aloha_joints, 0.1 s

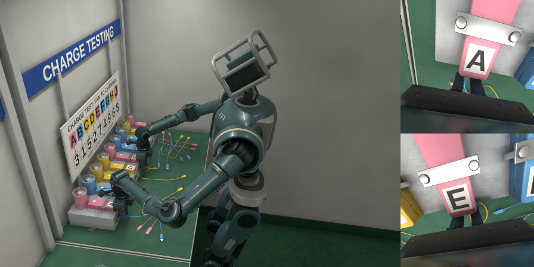R joints 55 22 -71 74 58 -86 48, 505 -121 46, 0 -1 -100, 0 -100 1, 15. L joints 46 34 -58 80 56 -89 37, 494 222 46, -2 0 -100, 0 -100 0, 15. Torso joints 479. Base. Camera 115 1105 1068, 7 -84 -53, -99 -12 6
[0.811, 0.595, -1.018, 1.403, 0.972, -1.545, 0.650, 0.14, 0.954, 0.388, -1.232, 1.295, 1.006, -1.497, 0.835, 0.13, 0.479, 0.000, 0.000, 0.000]

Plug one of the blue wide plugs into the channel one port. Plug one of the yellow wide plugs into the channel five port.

[0.835, 0.563, -1.019, 1.334, 0.972, -1.538, 0.618, 0.00, 0.970, 0.359, -1.223, 1.217, 1.009, -1.474, 0.791, 0.00, 0.478, 0.000, 0.000, 0.000]
